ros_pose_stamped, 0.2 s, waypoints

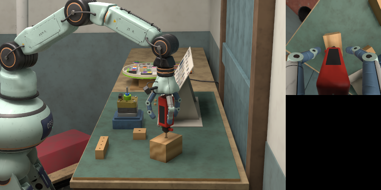R 589 -266 166, 0 0 -100, -29 96 0, 74, tips 0 -45 147, 39 22 147, -39 22 147. Base. Camera 611 -1722 693, -7 95 -29, 100 6 -2
pose: {position: {x: 0.5890, y: -0.2663, z: 0.1656}, orientation: {x: 0.148, y: -0.989, z: 0.001, w: 0.001}}
gripper: {position: 0.0737}
thumb: {thumb_x: 0.0000, thumb_y: -0.0449, thumb_z: 0.1467}
index: {index_x: 0.0393, index_y: 0.0225, index_z: 0.1466}
middle: {middle_x: -0.0385, middle_y: 0.0222, middle_z: 0.1467}
base: {forward: 0.0000, left: 0.0000, turn_left: 0.000}

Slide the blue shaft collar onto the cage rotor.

pose: {position: {x: 0.5890, y: -0.2663, z: 0.1506}, orientation: {x: 0.148, y: -0.989, z: 0.002, w: 0.000}}
gripper: {position: 0.0742}
thumb: {thumb_x: 0.0000, thumb_y: -0.0450, thumb_z: 0.1467}
index: {index_x: 0.0394, index_y: 0.0225, index_z: 0.1465}
middle: {middle_x: -0.0394, middle_y: 0.0226, middle_z: 0.1465}
base: {forward: 0.0000, left: 0.0003, turn_left: 0.000}
